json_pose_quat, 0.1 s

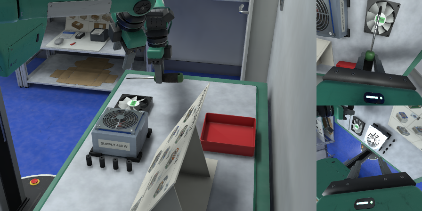R 554 -229 369, -31 36 -88, 57 -67 -48, 55. L 589 62 163, 7 -1 -100, -1 100 -1, 27. Base. Camera 859 -1146 795, -19 84 -52, 98 22 0
{"right": {"position": [0.554, -0.229, 0.369], "rotation": [0.232, -0.909, -0.335, 0.086], "gripper": 0.055}, "left": {"position": [0.589, 0.062, 0.163], "rotation": [0.036, -0.005, 0.999, -0.006], "gripper": 0.027}, "base": [0.000, 0.000, 0.000]}

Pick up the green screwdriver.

{"left": {"position": [0.576, 0.035, 0.179], "rotation": [0.084, 0.095, 0.992, -0.010], "gripper": 0.000}}
